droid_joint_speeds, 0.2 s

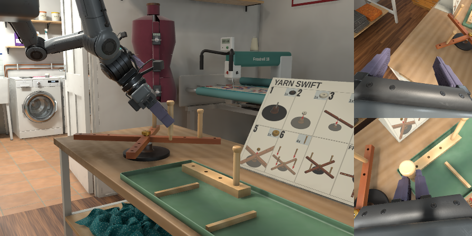R joints 6 97 -76 114 21 -36 -72, 309 -582 155, 58 -33 -74, -50 -87 0, 15. L joints 25 34 -27 103 -58 -16 -140, 538 83 286, 40 -72 -56, -90 -43 -9, 94. Torso joints 596. Base. Camera -208 -1422 331, 54 83 -17, 84 -55 0

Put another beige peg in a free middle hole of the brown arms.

[-0.19, -0.01, -0.16, 0.55, 0.65, -0.22, -0.77, 1.00, 0.00, 0.00, 0.00, 0.00, 0.00, 0.00, 0.00, 0.00, 0.000, 0.000, 0.000, 0.00]
